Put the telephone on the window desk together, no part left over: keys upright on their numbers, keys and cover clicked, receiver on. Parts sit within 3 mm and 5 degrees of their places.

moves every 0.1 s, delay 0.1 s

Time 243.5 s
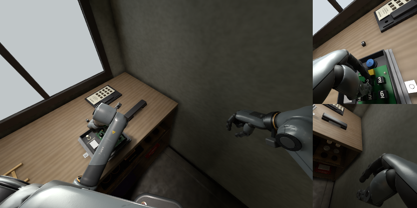C548 R581611313500600500459500591007t517530624i525563625m506544575r487540567e618590210 L430647331507600493594491466001t516466624i525441626m506456568r487458561e433623241 E511548

hold
Lt502496499i500506498
Lt500499500i500502500
Lt500501500i500499500
Lt500502500i500498500
Lt500503500i500497500
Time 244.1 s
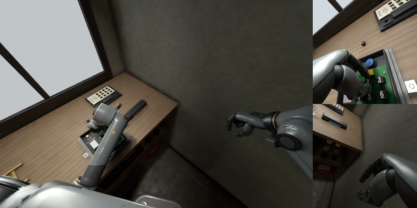C548 R581611313500600500459500591007t517530624i525563625m506544575r487540567e618590210 L430647331507599493594491466001t516466624i525440626m506456568r487458561e433623241 E511548

Lt500504500i500497500
Lt500507500i501494500m500500502r500500501
Lm500500504r500501503
Lt500507501i501495500m500500505r500501504
Lt500507501m500500504r500501504
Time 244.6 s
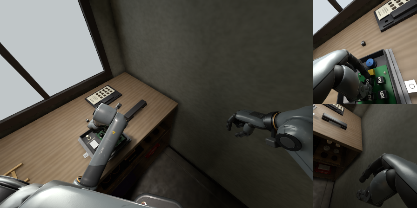C548 R581611313500600500459500591007t517530624i525563625m506544575r487540567e618590210 L430647331507600493594491466004t517467623i525438625m506456570r487459562e433623241 E511548

Lt500508501m500500503r500501503
Li500495501m500500502
L500500501t499508501r500500501
Lt499509502
L500498501
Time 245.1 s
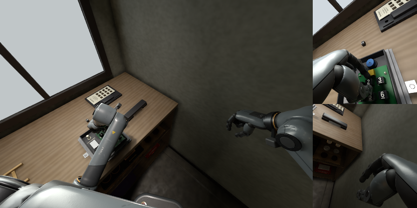C548 R581611313500600500459500591007t517530624i525563625m506544575r487540567e618590210 L430647331507600493594491466007t517470623i525437624m506456574r487460566e433623241 E511548

L500493500
L501488500i500500501
L501491500t500501500i500503500
Lt500496499
Lt500494499
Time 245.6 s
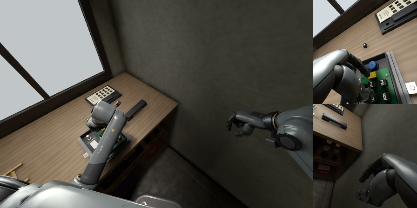C548 R581611313500600500459500591007t517530624i525563625m506544575r487540567e618590210 L430644331507599493594491466015t516476624i525434626m506456574r487460566e433623243 E511548

L499500500
hold
hold
L505500496502500503500
L513501491505500507500
